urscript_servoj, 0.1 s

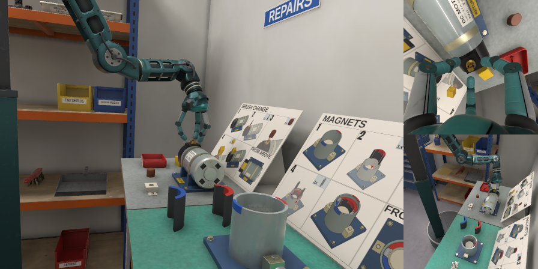R joints 28 23 72 -38 -84 -105, 443 -269 141, 0 0 -100, 22 97 0, 46, tips 0 -31 153, 27 16 152, -27 16 152. Torso joints 830. Base. Camera -402 -761 296, 87 47 -15, 49 -87 7
servoj([0.4881, 0.3972, 1.2638, -0.6707, -1.4736, -1.8310])
rq_move(176)
set_thumb([0.000, -0.031, 0.153])
set_index([0.027, 0.016, 0.152])
set_middle([-0.027, 0.016, 0.152])
set_torso([0.830])
set_base([0.000, 0.000, 0.0000])

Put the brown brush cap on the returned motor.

servoj([0.4882, 0.3966, 1.2833, -0.6696, -1.4883, -1.8428])
rq_move(175)
set_thumb([0.000, -0.032, 0.153])
set_index([0.028, 0.016, 0.152])
set_base([0.000, 0.000, -0.0003])
